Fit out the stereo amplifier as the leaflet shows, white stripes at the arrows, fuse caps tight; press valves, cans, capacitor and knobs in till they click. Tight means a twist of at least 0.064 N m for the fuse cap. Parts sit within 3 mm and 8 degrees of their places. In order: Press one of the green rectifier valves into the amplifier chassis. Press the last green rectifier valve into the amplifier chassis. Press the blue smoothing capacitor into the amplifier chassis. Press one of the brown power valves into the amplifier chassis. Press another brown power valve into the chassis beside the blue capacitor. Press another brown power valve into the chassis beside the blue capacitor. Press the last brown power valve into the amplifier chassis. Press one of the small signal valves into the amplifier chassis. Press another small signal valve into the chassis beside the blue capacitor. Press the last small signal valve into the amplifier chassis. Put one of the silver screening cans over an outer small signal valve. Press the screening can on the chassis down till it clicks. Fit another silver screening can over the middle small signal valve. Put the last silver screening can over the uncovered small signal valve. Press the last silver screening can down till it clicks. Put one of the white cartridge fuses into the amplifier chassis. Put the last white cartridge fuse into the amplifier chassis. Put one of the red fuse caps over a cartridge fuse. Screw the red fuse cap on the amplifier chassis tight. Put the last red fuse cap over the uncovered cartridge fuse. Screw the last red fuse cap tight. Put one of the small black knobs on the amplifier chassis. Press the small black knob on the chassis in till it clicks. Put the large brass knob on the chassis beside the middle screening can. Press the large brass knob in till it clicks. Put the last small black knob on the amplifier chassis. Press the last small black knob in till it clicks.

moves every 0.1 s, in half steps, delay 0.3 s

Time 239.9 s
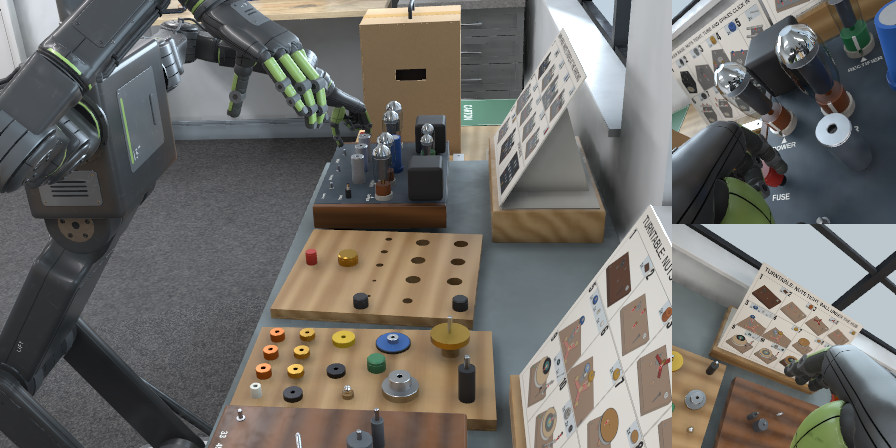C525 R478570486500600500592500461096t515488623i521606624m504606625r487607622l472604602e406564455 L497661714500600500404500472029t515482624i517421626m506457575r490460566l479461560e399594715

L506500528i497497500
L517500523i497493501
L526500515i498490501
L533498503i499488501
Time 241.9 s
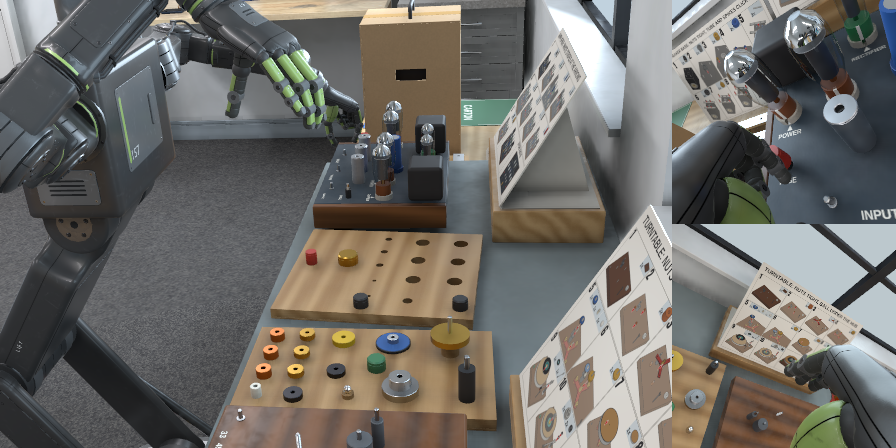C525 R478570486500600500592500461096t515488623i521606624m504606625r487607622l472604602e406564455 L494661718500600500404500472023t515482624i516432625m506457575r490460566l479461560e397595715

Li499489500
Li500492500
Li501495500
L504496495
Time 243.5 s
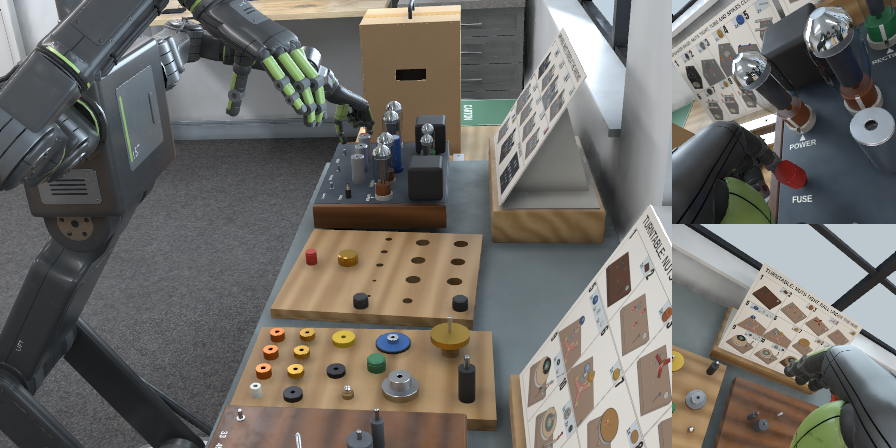C525 R478570486500600499592500461096t515488623i521606624m504606625r487607622l472604602e406564455 L500662721499600500405499470028t515482624i514423625m506457574r490460566l479461560e404593716

L493498487i501506500
L491498493i500504500
L489498494
L488498493i499504499
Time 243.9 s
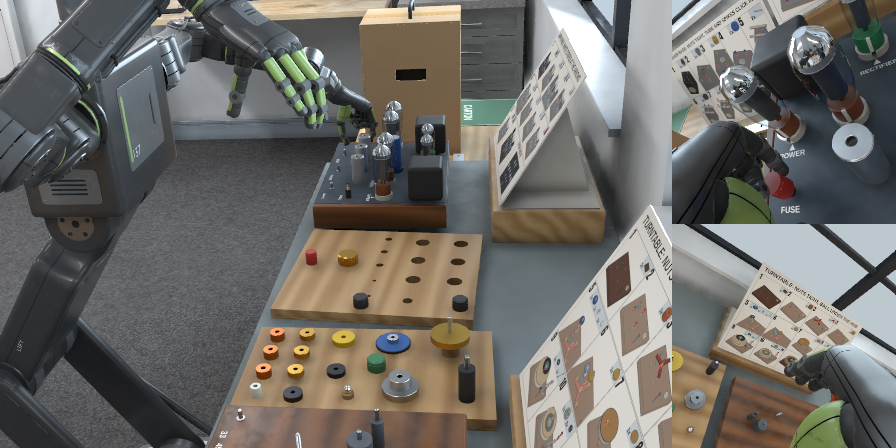C525 R478570486500600500592500461096t515488623i521606624m504606625r487607622l472604602e406564454 L502661717500600500404500472028t515482624i517423625m506457575r490460566l479461560e405593716

L488498493
L486498495i498502499
L487498497
L486496499
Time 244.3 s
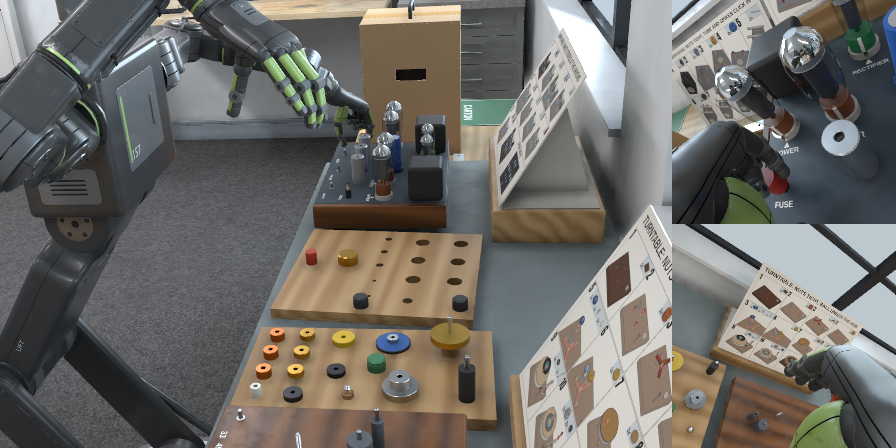C525 R478570486500600499592500461096t515488623i521606624m504606625r487607622l472604602e406564455 L500661715500600500404500472026t515482624i517425625m506457575r490460566l479461560e403594716

L486498502i499500500
L486498505
L487498507
L487500507i498499501
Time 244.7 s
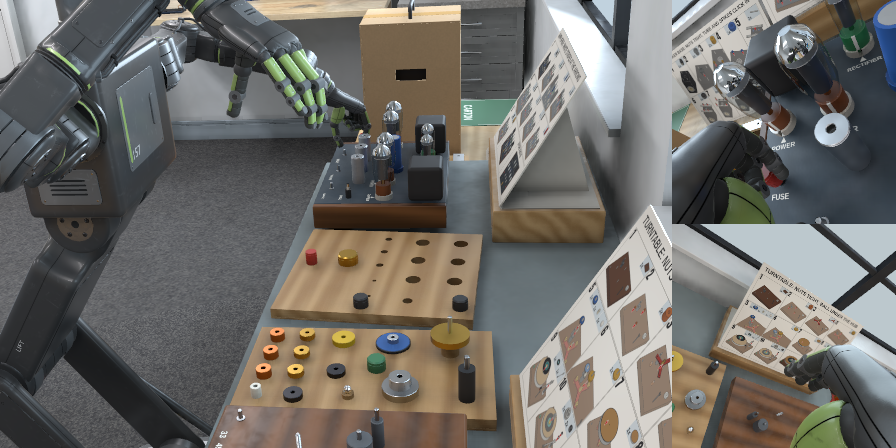C525 R478570486500600500592500461096t515488623i521606624m504606625r487607622l472604602e406564455 L498661714500600500404500472026t515482624i516426625m506457575r490460566l479461560e401594715

hold
Li498498500
hold
hold
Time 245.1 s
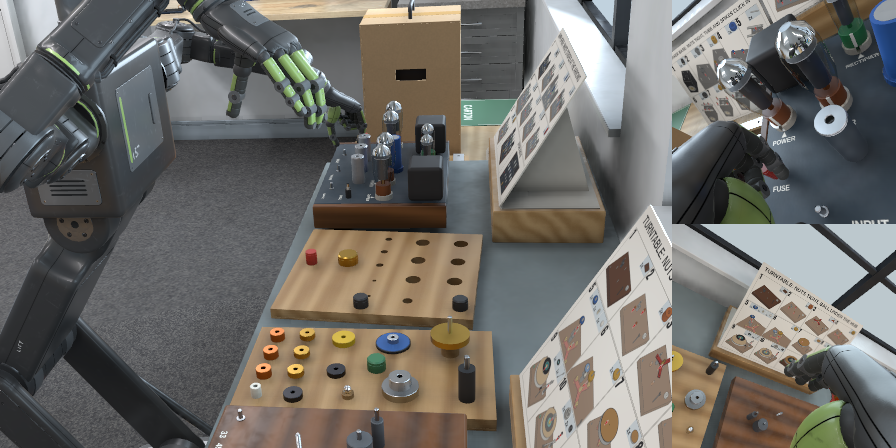C525 R478570486500600500592500461096t515488623i521606624m504606625r487607622l472604602e406564455 L495661715500600500404500472026t515482624i515426626m506457575r490460566l479461560e398594715

L495500496500492500500i498497500
L494500488500486500500
L498498480500484500500i499497500
L508494476500486500500i501500500
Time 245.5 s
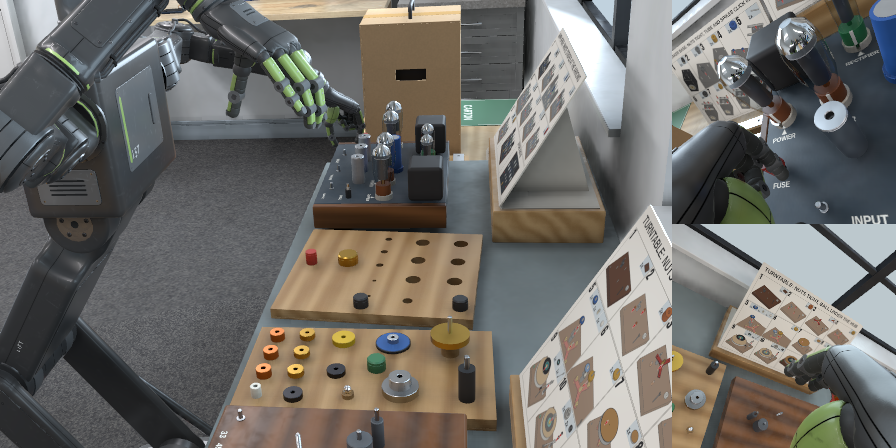C525 R478570486500600500592500461096t515488623i521606624m504606625r487607622l472604602e406564455 L495661715500600500404500472026t515482624i515426625m506457575r490460566l479461560e398594715

L529494485500486500500
L548494497500484500500
L552496515500484500500
L542496530500486500500
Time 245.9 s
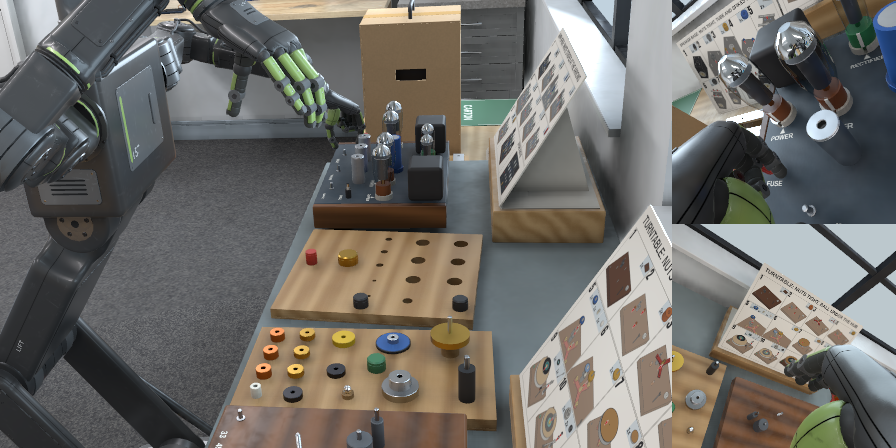C525 R478570486500600499592500461096t515488623i521606624m504606625r487607622l472604602e406564455 L496661711500600500408500461028t515482624i514423625m506457575r490460566l479461560e399594715

L521494542500486500500
L506492545500486500500
L498494529
hold
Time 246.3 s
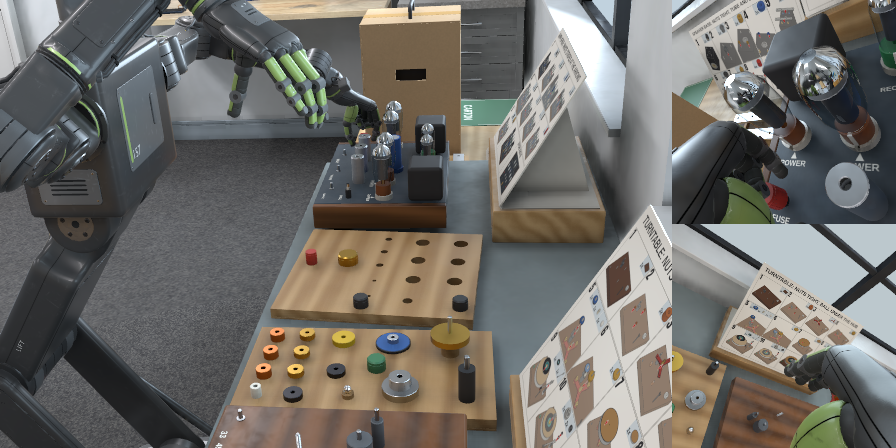C525 R478570486500600499592500461096t515488623i521606624m504606625r487607622l472604602e406564455 L506660715500600500413500451027t515482624i515423625m506457575r490460566l479461560e410592715

hold
hold
hold
Lt500496501i500505500
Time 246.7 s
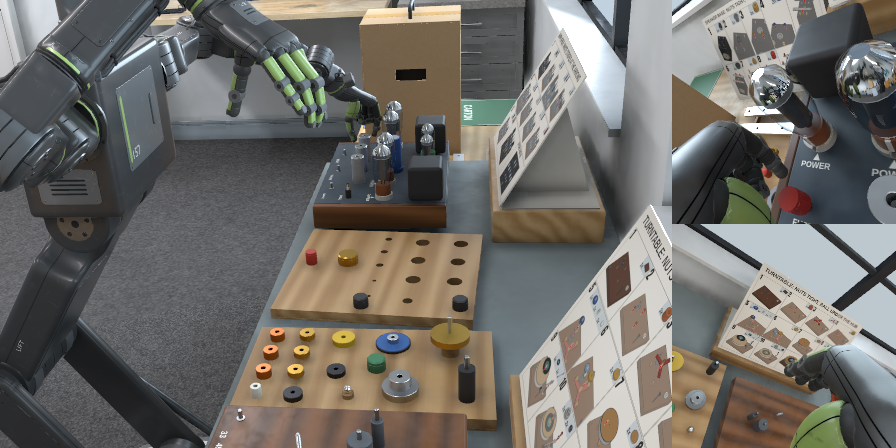C525 R478570486500600499592500461096t515488623i521606624m504606625r487607622l472604602e406564455 L506660721500600500415499447027t515482624i515423625m506457575r490460566l479461560e411592715

hold
Lt500496500i500505500
Lt500495500i500505500
Lt500495500i500505500
Lt500496500i500506500
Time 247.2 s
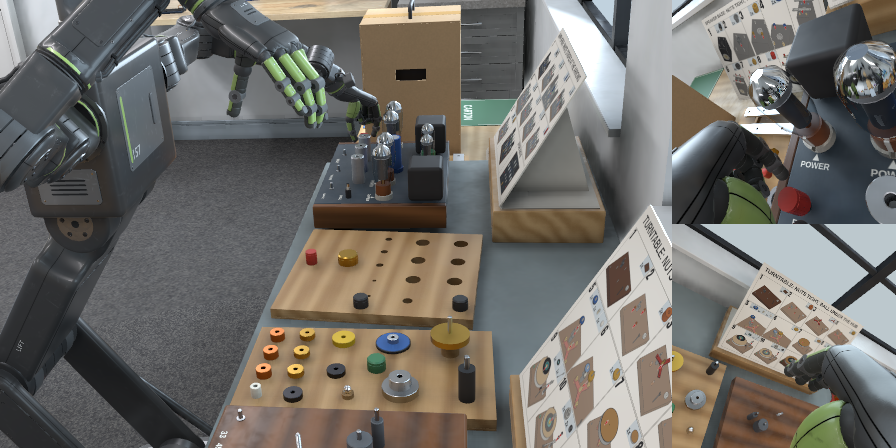C525 R478570486500600499592500461096t515488623i521606624m504606625r487607622l472604602e406564455 L506660721500600500415499447023t515480625i515426625m506457574r490460566l479461560e411592715

Lt500495500i500506500
Lt500495500i500506500
Lt500495500i500506500
Lt500495500i501506500
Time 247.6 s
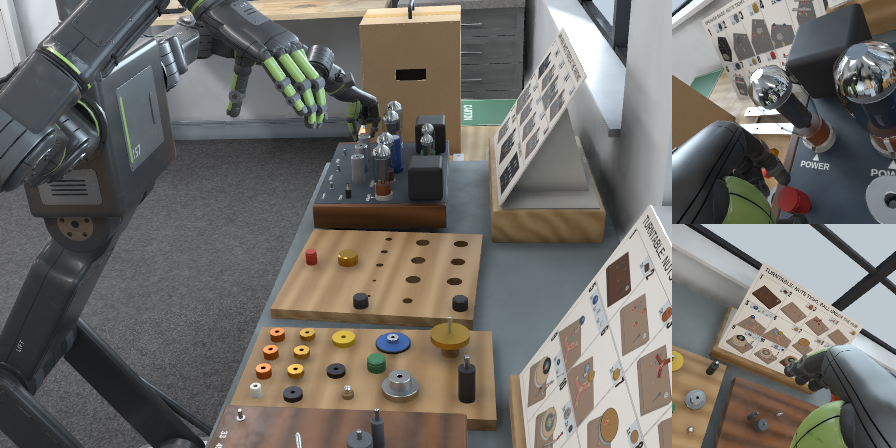C525 R478570486500600499592500461096t515488623i521606624m504606625r487607622l472604602e406564455 L506660721500600500415499447014t515474625i515433626m506457574r490460566l479461560e411592715

Lt500501500i501506500
Lt500493498i501507498m500500499
Lt502482494i503516493m500500497r500500498l500499498
Lt503472489i504525488r500500497l501500497
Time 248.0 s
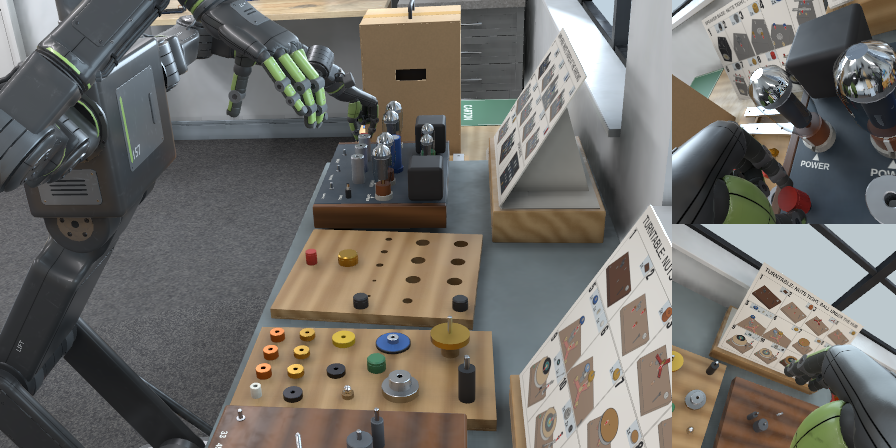C525 R478570486500600499592500461096t515488623i521606624m504606625r487607622l472604602e406564455 L506660720500600500415499447008t515470625i515438626m506457574r490460566l479461560e411592715

L498496499500502500500t503471488i504526487m500500497r500500497l501499497
L498496499500520500500i503526488m500500497r500500497l501499497
L500496497500540500500m500500497r500500497
L500496497500548500500m500500497r500500497l500500498e486508499
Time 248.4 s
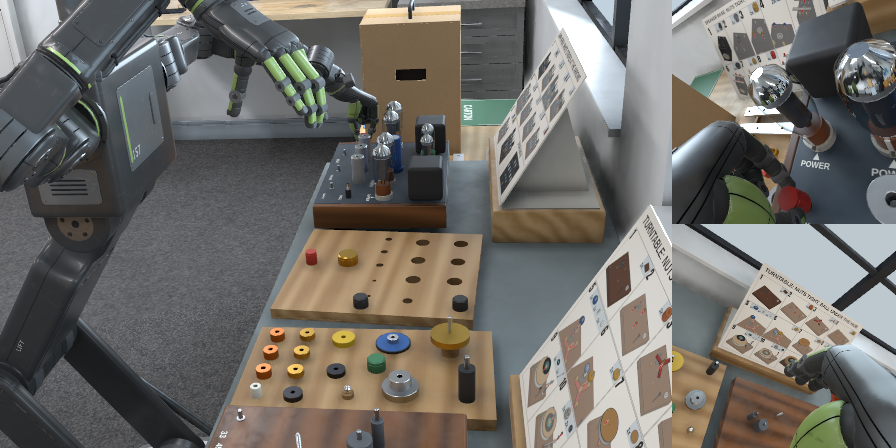C525 R478570486500600499592500461096t515488623i521606624m504606625r487607622l472604602e406564455 L506660721499600500415499447005t516469624i519441625m506457572r490460564l479461557e411592715

L497496498500550500500m500500497r500500497l500500498
L498496496498550499500
L498496496500548500500m500500497r500499497l500499498
L498496496501538498500
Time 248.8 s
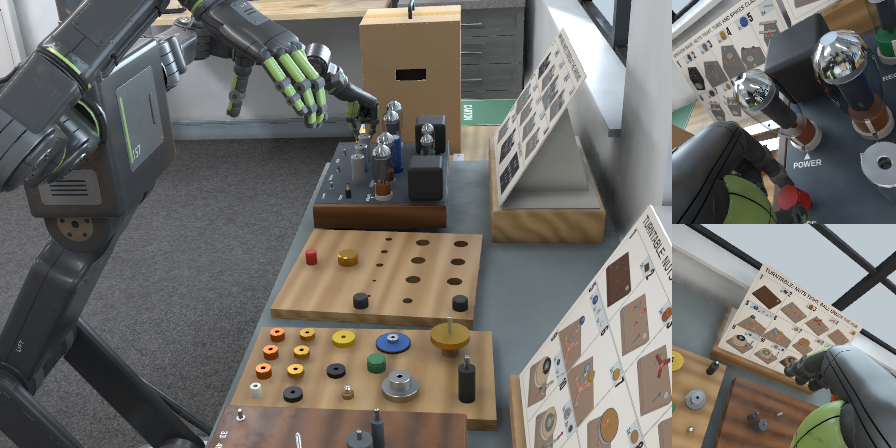C525 R478570486500600499592500461096t515488623i521606624m504606625r487607622l472604602e406564455 L506660721499600500404499472005t518468624i516440625m506456568r490460560l479460554e409592715

L498496496500496500500t497474489m500500497l500499498
L497496498i505527487m500499498r499499499
hold
hold
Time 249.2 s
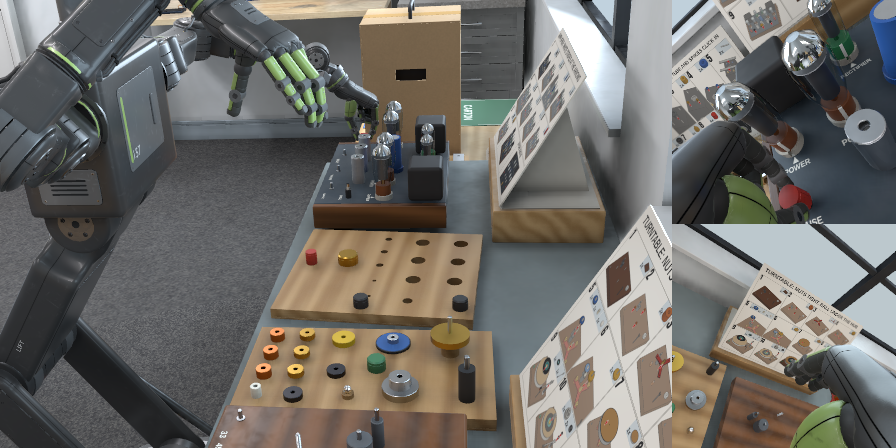C525 R478570486500600499592500461096t515488623i521606624m504606625r487607622l472604602e406564455 L506660721500600500400500496005t519468624i516440625m506456565r490459557l478459552e409593715

Lm500499499r500498499
Lt498477492i504524490r500499499
Lt499490497i502510497
Lt500501500i499499500m500501501r500501501
Lt500503500i499497500
Lt499504500i499496500
Lt498508500i500491500m500501503r500501502l500501503
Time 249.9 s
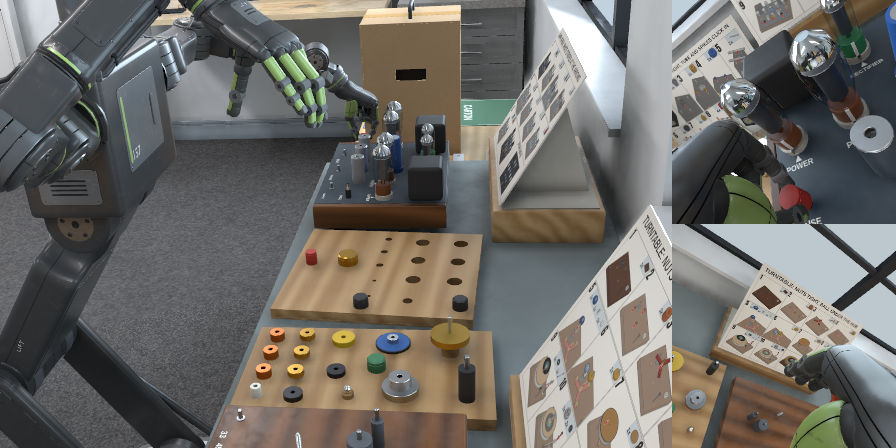C525 R478570486500600499592500461096t515488623i521606624m504606625r487607622l472604602e406564455 L506660721499600500400499492007t519468624i517439626m506455562r490458556l478458551e409593715

Lt497506500m500501507r500503503
Li499496500r500501506l501502504
Lt498501500m500500506r500500504l501501504
Lm500500502r500500503l500500503
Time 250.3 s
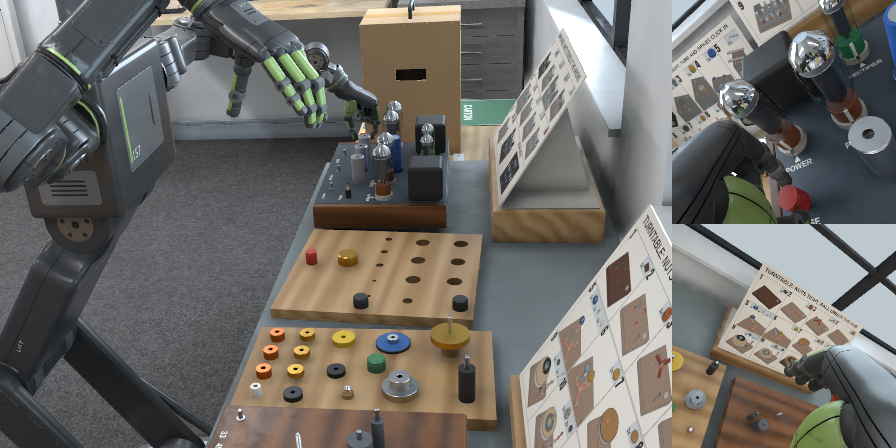C525 R478570486500600499592500461096t515488623i521606624m504606625r487607622l472604602e406564455 L506660721499600500400499493016t518475624i516432626m506456565r490459558l478459553e409593715

Lm500500502r500500502l500500503
L498492499m500500502r500500502
L498486499r500500502
L498470499m500499502l500500501
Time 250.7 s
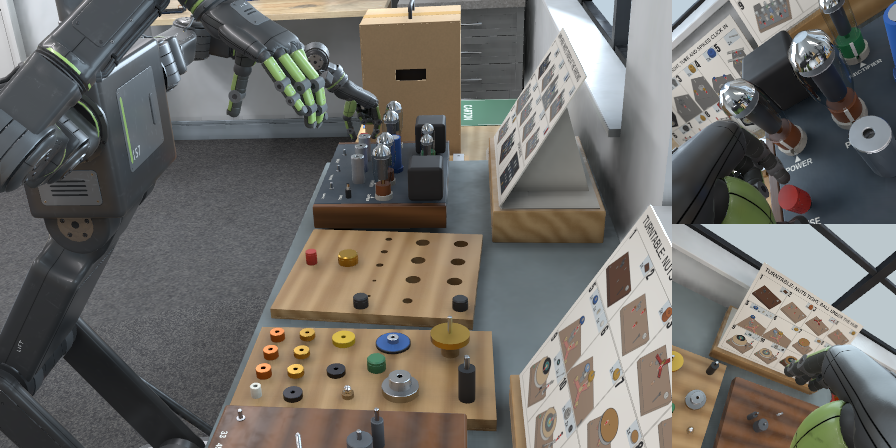C525 R478570486500600499592500461096t515488623i521606624m504606625r487607622l472604602e406564455 L506660721499600500400499493019t515477624i515429626m506457571r490460563l478460557e409593715

L498452499r500499501
L498432499
L497414500
L497408500
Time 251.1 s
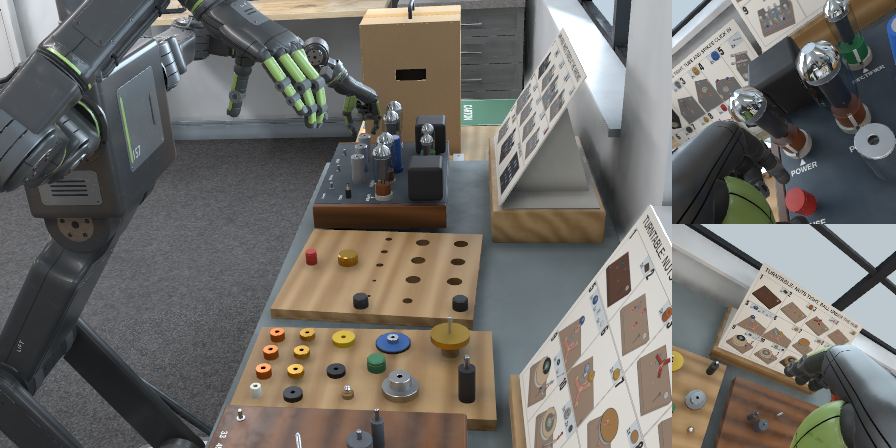C525 R478570486500600499592500461096t515488623i521606624m504606625r487607622l472604602e406564455 L506654721499600500400499493019t515477624i515430626m507456574r490460565l478461559e408593715

L497412500
L498428499
L498446499
L498468499
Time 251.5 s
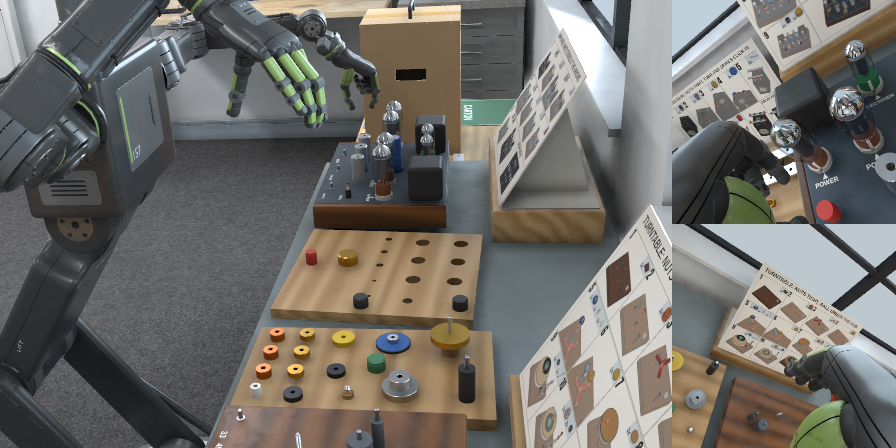C525 R478570486500600499592500461096t515488623i521606624m504606625r487607622l472604602e406564455 L506638721499600499400499493019t515477624i515430626m507456574r490460566l478461559e407592716

hold
hold
hold
B500498501
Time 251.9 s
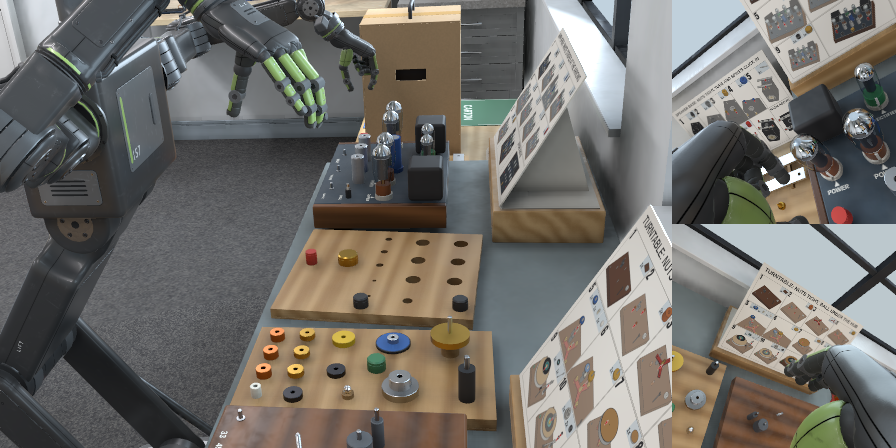C525 R478570486500600499592500461096t515488623i521606624m504606625r487607622l472604602e406564455 L506629721499600499400499493019t515477624i515430626m507456574r490460566l478461559e408592715

B501491504
L498496496503500500500 B504480508
B506468512
B508457516
L500494487500500500500 B509450520
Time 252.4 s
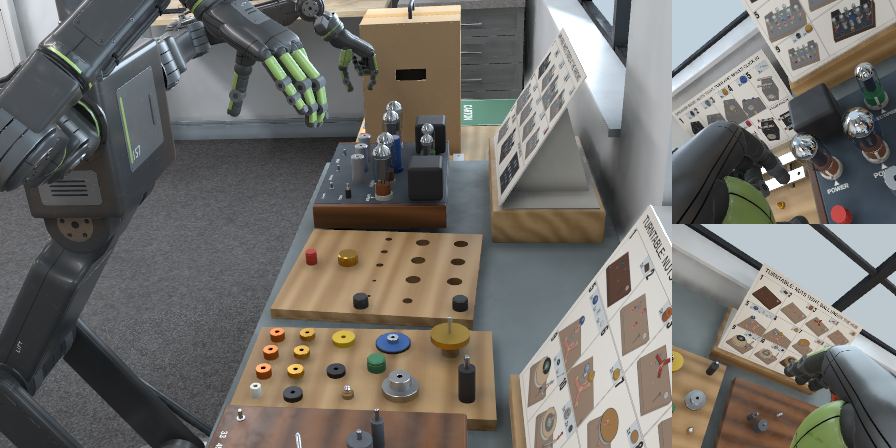C525 R479570486500600499592500462096t515488623i521606624m504606625r487607622l472604602e407564451 L505630720499600499400499492019t515477624i515430626m507456574r490460566l478461559e406592712

B510443523
B511440524
B511439524
B511441523
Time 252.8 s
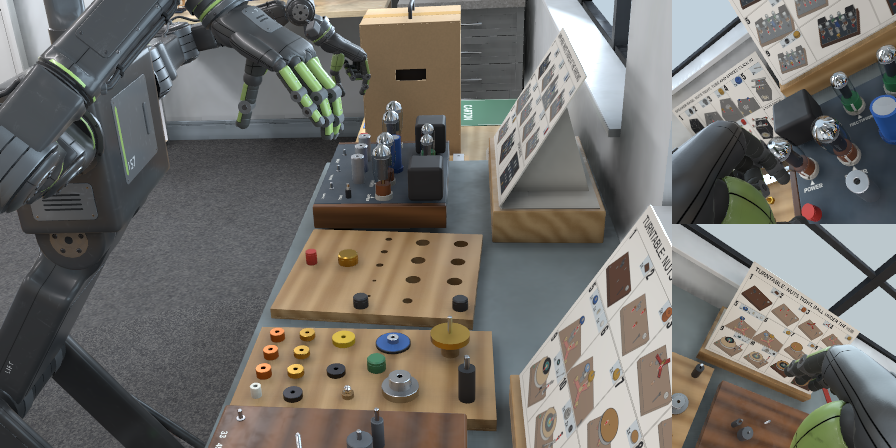C525 R485571469500600500594500467096t515488623i521606624m504606625r487607622l472604602e416565431 L498629705499600500401499487019t515477624i515430626m507456574r490460566l478461559e400592691

B510445522
B509452519
B507460516
B505470512
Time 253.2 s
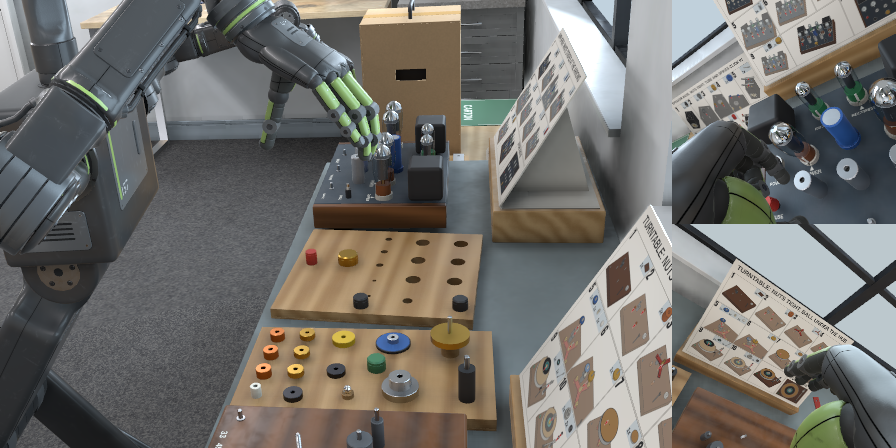C525 R493570453500600499596500473096t515488623i521606624m504606625r487607622l472604602e426564413 L492629689499600499402499480019t515477624i515430626m507456574r490460566l478461559e395592672

B503482507
L495502509 B501492503
hold
hold
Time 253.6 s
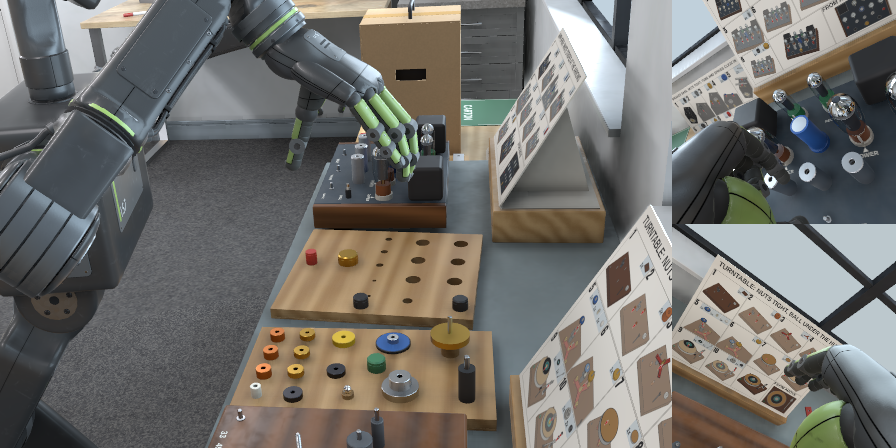C525 R501571439500600500597500477096t515488623i521606624m504606625r487607622l472604602e435564397 L487628675499600500403499476019t515477624i515430626m507456574r490460566l478461559e391592654

hold
hold
hold
hold
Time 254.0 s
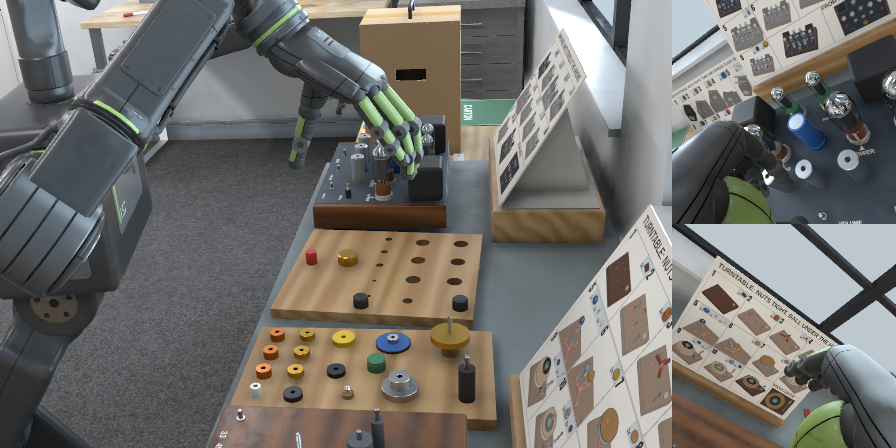C525 R501570440500600499598500478096t515488623i521606624m504606625r487607622l472604602e436564395 L486629675499600499403499475019t515477624i515430626m507456574r490460566l478461559e391592652

hold
hold
L497504488t499501500i500499500
L495510474500498500500
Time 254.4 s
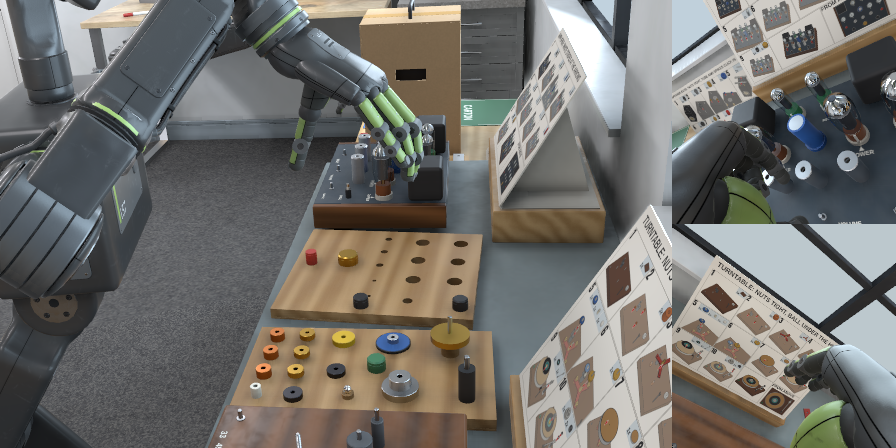C525 R501570439500600500598500478096t515488623i521606624m504606625r487607622l472604602e436564395 L487629675499600499403499475019t515477624i515430626m507456574r490460566l478461559e391592652

L491516453t500501500
L490524434500496500500
L490534419500494500500
L487540406500494500500
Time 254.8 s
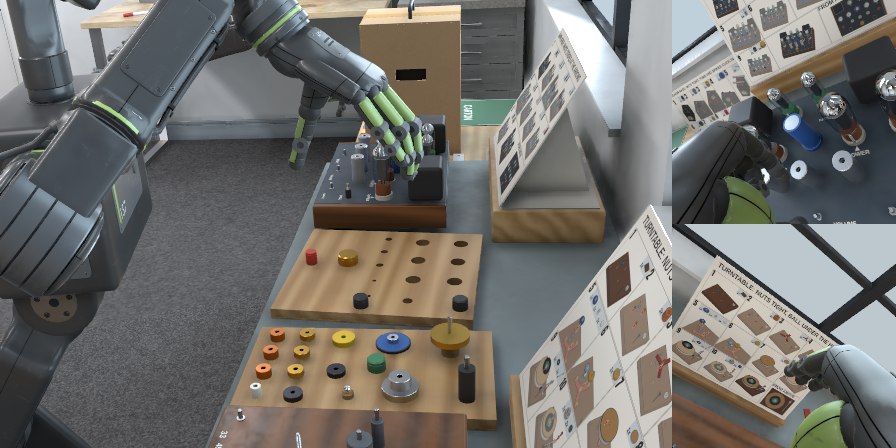C525 R501570439500600499598500478096t515488623i521606624m504606625r487607622l472604602e436564395 L486631671499600499403499474020t515478624i515429626m507456574r490460566l478461559e389592652

L486542401500496500500
L488542402500496497500
L488540402498494499500e506506499
L486542401498494499500
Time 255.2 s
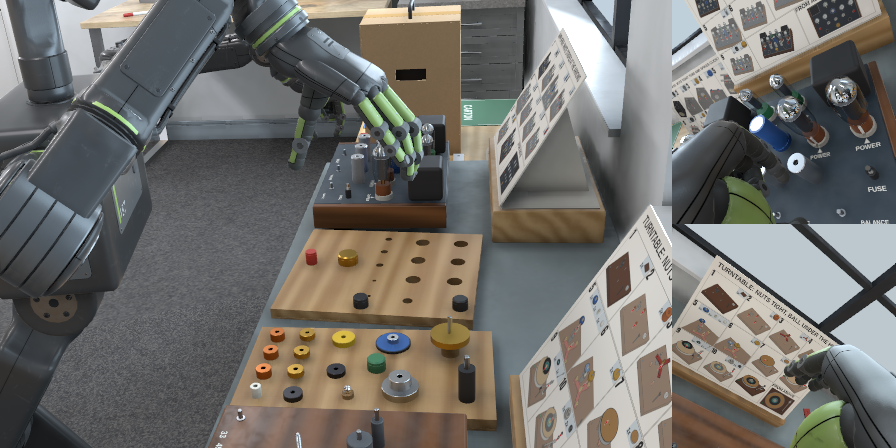C525 R501570439500600499598500478096t515488623i521606624m504606625r487607622l472604602e436564395 L484639653499600500404499471021t515478624i515429626m507456574r490460566l478461559e385592651

L489540403500494500500
L489542403499494502500
L488542402498494499500
L486542403498494499500
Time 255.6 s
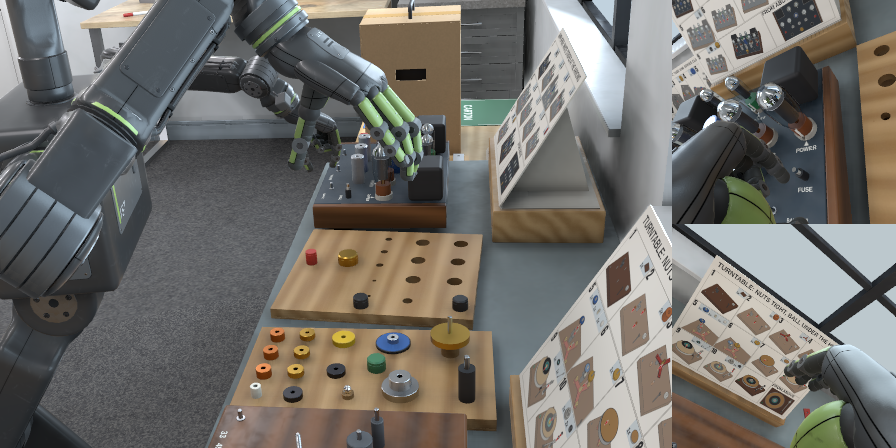C525 R501570439500600499598500478096t515488623i521606624m504606625r487607622l472604602e436564395 L482647634500600500405500467021t515478624i515429626m507456574r490460566l478461559e386593652

L488542402500494500500
L488542405499494502500
L489536416497494500500
L491530430498494499500e597504479
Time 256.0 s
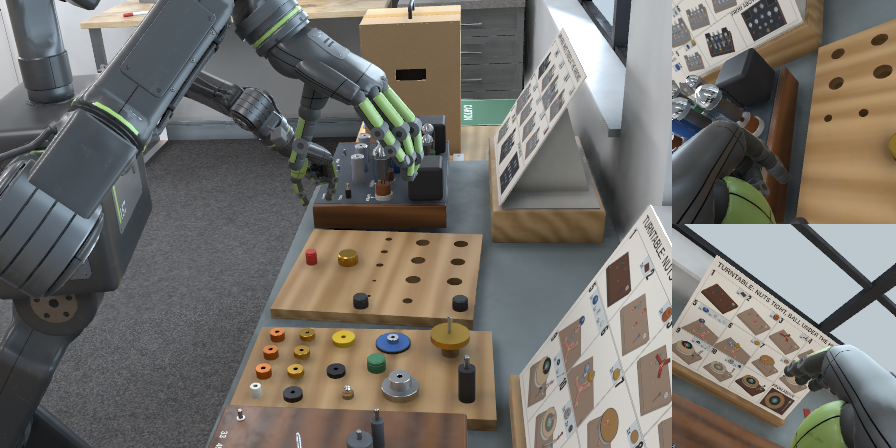C525 R501570439500600499598500478096t515488623i521606624m504606625r487607622l472604602e436564395 L480657613500600500407500463021t515478624i515429626m507456574r490460566l478461559e399591653

L492522448e574506479
L495512468500498500500
L495506484
hold
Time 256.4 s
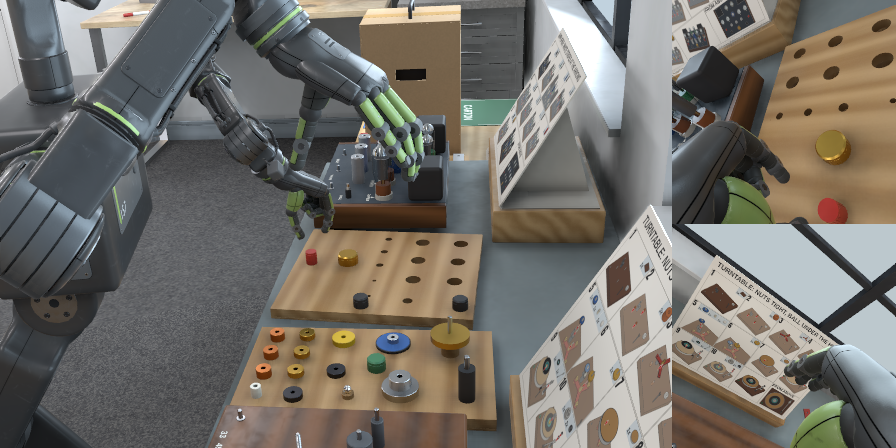C525 R501570439500600499598500478096t515488623i521606624m504606625r487607622l472604602e436564395 L478666593501600500409501459021t515478624i515429626m507456574r490460566l478461559e425593649

hold
hold
hold
hold
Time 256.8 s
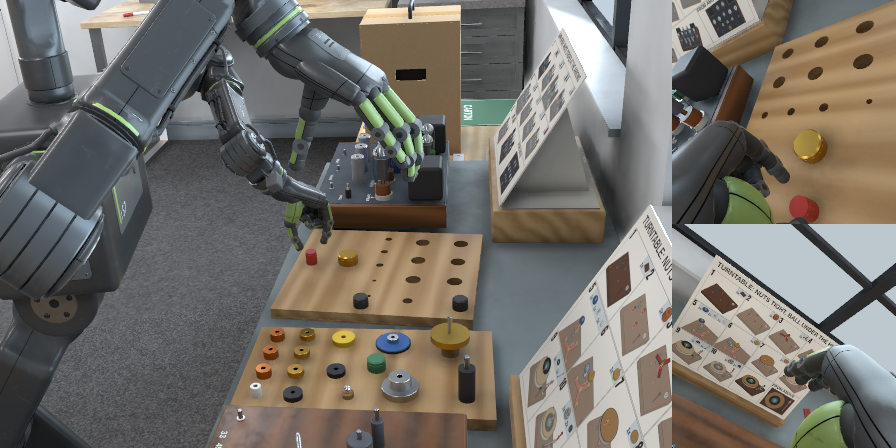C525 R501570439500600499598500478096t515488623i521606624m504606625r487607622l472604602e436564395 L478667590500600500409500459021t515478624i515429626m507456574r490460566l478461559e428594648

hold
L498498503
hold
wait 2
L497506500
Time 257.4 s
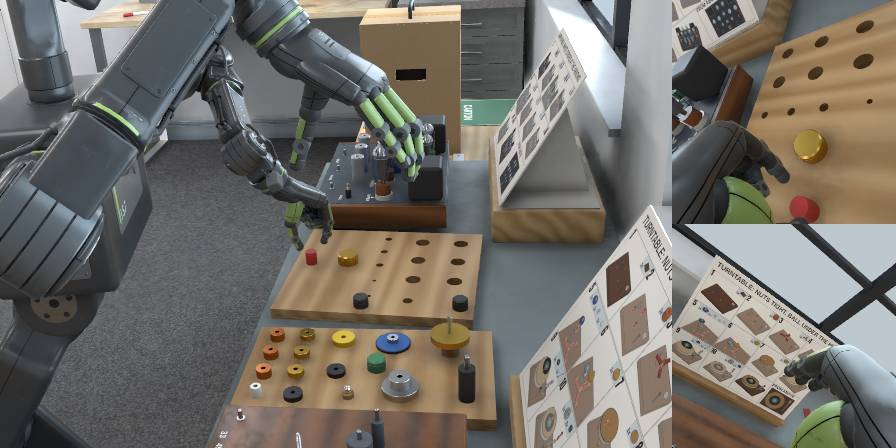C525 R501570439500600499598500478096t515488623i521606624m504606625r487607622l472604602e436564395 L478667591500600500409500459021t515478624i515429626m507456574r490460566l478461559e428593648

L496514502
L496524502
L496528502
L496524502
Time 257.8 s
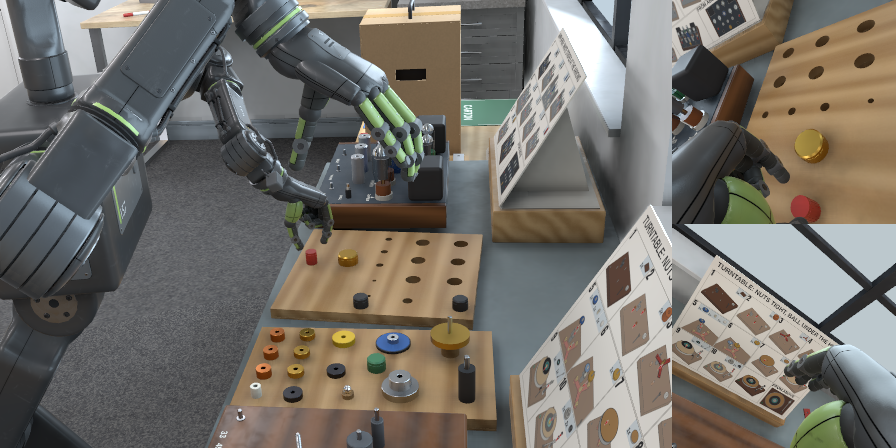C525 R501570439500600500598500478096t515488623i521606624m504606625r487607622l472604602e436564395 L478668591500600500409500459021t515478624i515429626m507456574r490460566l478461559e428594648

L498514503
hold
hold
hold
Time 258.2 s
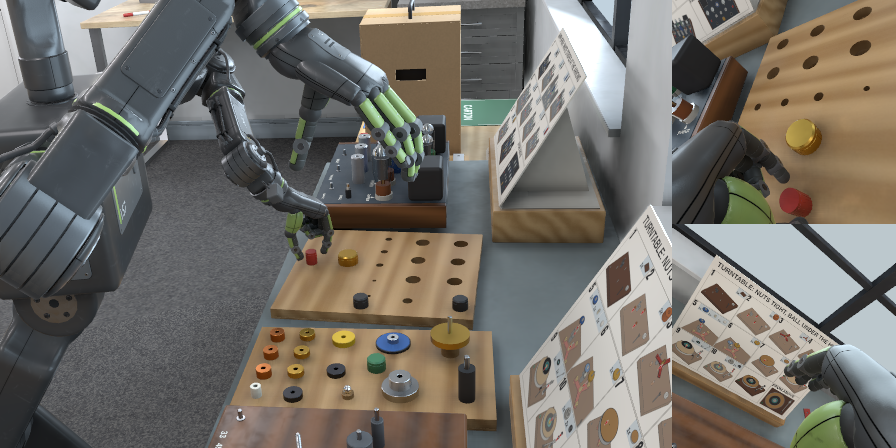C525 R501570439500600500598500478096t515488623i521606624m504606625r487607622l472604602e436564395 L477674591500600500409500459021t515478624i515429626m507456574r490460566l478461559e429596647

Lt500495500i500507500
hold
Lt500495500i501507499
Lt500496500i501507499
Lt500496500i501506500
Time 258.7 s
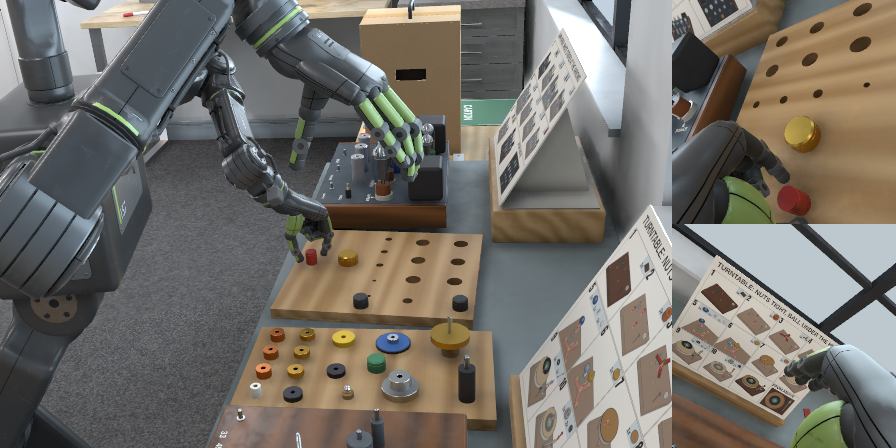C525 R501570439500600500598500478096t515488623i521606624m504606625r487607622l472604602e436564395 L477674591500600500409500459017t515476624i515432626m507456574r490460566l478461559e428596647

Lt500496500i500504500
Lt500499499i500501499
Lt500494498i500505498m500500499r500500499l501500499
Lt501490497i502509497m500500497r500500497l501500497
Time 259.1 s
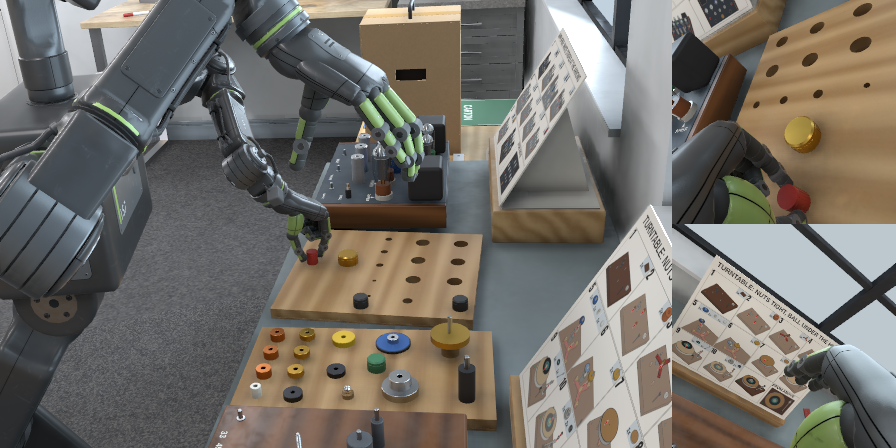C525 R501570439500600500598500478096t515488623i521606624m504606625r487607622l472604602e436564395 L477674591500600500409500459009t515472624i516439625m507456574r490460566l478461559e428596647

Lt501489497i502510497
L497494500m500500497r500500497
L497484500i501510497m500500497r500500497l500500498
L501470508m500500497l500500498
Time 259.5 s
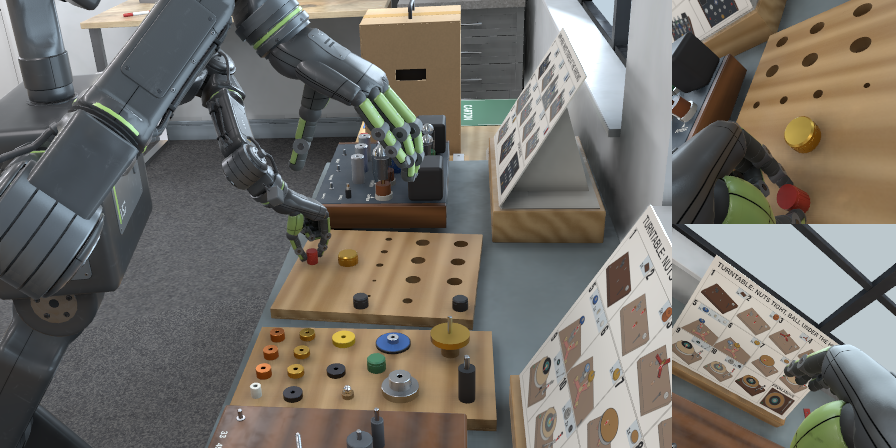C525 R501570439500600500598500478096t515488623i521606624m504606625r487607622l472604602e436564395 L477674591500600500409500459007t515470624i516440625m507456572r490460564l479460557e428596647

L505456519500498500500m500500497r500500497l500499498
L514452541500496500500
L525454570502494501500m500500497r500499497l500499498
L530458589500494500500
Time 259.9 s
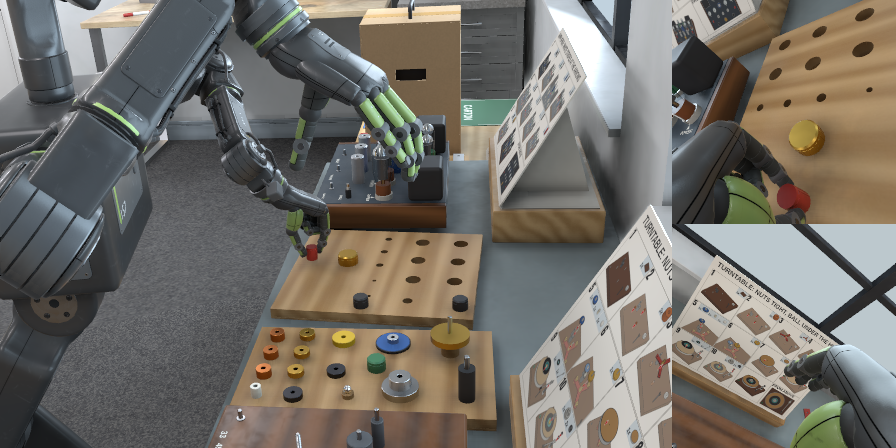C525 R501570439500600499598500478096t515488623i521606624m504606625r487607622l472604602e436564395 L477670593500600500409500458007t515470624i516440625m507456569r490460561l479460555e425594649

L533460594500494500500m500500497l500499498
L533462594500494500500m500500497r499499498l500499498
L533462594501492498500
L533462594501492498500
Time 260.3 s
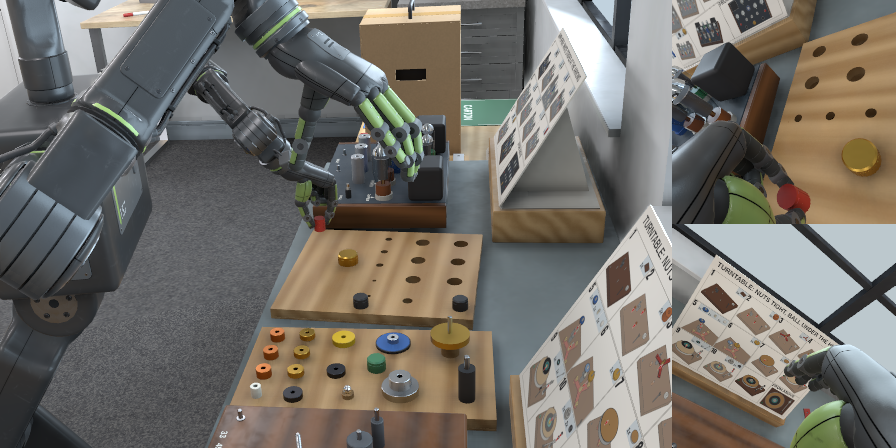C525 R501570438500600500598500478096t515488623i521606624m504606625r487607622l472604602e436564395 L482661606500600500411500455007t515470624i516440625m507456566r490459558l478459553e413591652

L533460594501492498500m500499499r500498499
L532466586500494500500
L526478571500494500500
L518494552
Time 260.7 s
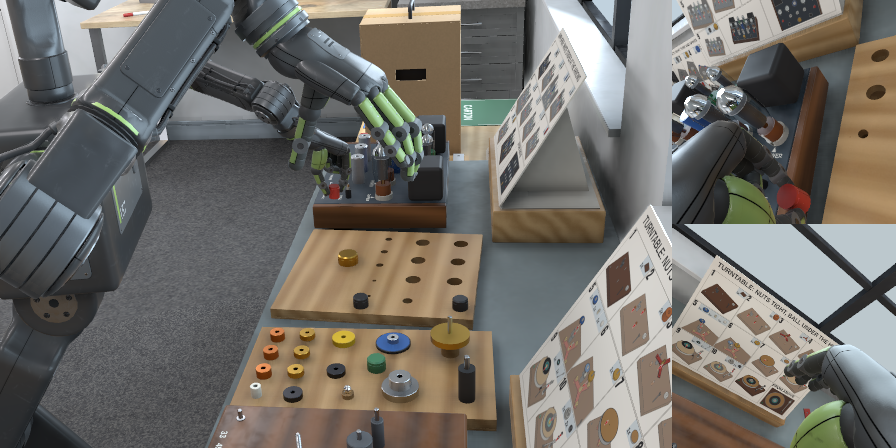C525 R501570439500600500598500478096t515488623i521606624m504606625r487607622l472604602e436564395 L491652629500600500414500450007t515470624i516440625m507456563r490458556l478458551e402590653

L509508527503498500500
L503512510
hold
L497498500
